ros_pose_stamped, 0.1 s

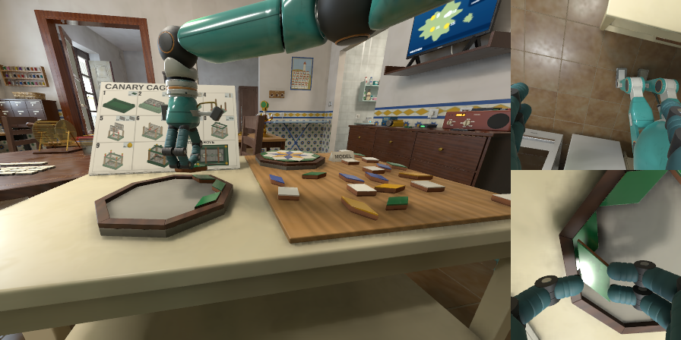R 607 -15 49, -1 1 -100, -92 39 1, 20, tips 0 -20 130, 12 18 131, -12 18 131. L 289 357 268, 0 0 -100, 0 -100 0, 126, tips 0 75 145, 12 -74 147, -12 -74 147. Base. Head -19 16. Camera 181 -30 156, 91 -31 -27, -32 -95 0
right_pose: {position: {x: 0.6072, y: -0.0153, z: 0.0490}, orientation: {x: -0.552, y: 0.834, z: 0.008, w: 0.001}}
right_gripper: {position: 0.0204}
right_thumb: {thumb_x: 0.0000, thumb_y: -0.0196, thumb_z: 0.1297}
right_index: {index_x: 0.0115, index_y: 0.0179, index_z: 0.1307}
right_middle: {middle_x: -0.0115, middle_y: 0.0179, middle_z: 0.1306}
left_pose: {position: {x: 0.2893, y: 0.3565, z: 0.2681}, orientation: {x: 1.000, y: 0.000, z: -0.002, w: 0.002}}
left_gripper: {position: 0.1261}
left_thumb: {thumb_x: 0.0000, thumb_y: 0.0751, thumb_z: 0.1454}
left_index: {index_x: 0.0115, index_y: -0.0740, index_z: 0.1466}
left_middle: {middle_x: -0.0115, middle_y: -0.0740, middle_z: 0.1466}
base: {forward: 0.0000, left: 0.0000, turn_left: 0.000}
head: {pan: -0.325, tilt: 0.278}

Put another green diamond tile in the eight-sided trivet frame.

right_pose: {position: {x: 0.6232, y: 0.0131, z: 0.0450}, orientation: {x: -0.559, y: 0.829, z: 0.004, w: 0.004}}
right_gripper: {position: 0.0059}
right_thumb: {thumb_x: 0.0000, thumb_y: -0.0136, thumb_z: 0.1267}
right_index: {index_x: 0.0115, index_y: 0.0130, index_z: 0.1285}
right_middle: {middle_x: -0.0115, middle_y: 0.0141, middle_z: 0.1293}
left_pose: {position: {x: 0.2893, y: 0.3565, z: 0.2682}, orientation: {x: 1.000, y: 0.000, z: -0.002, w: 0.002}}
base: {forward: 0.0001, left: 0.0000, turn_left: 0.000}
head: {pan: -0.323, tilt: 0.278}
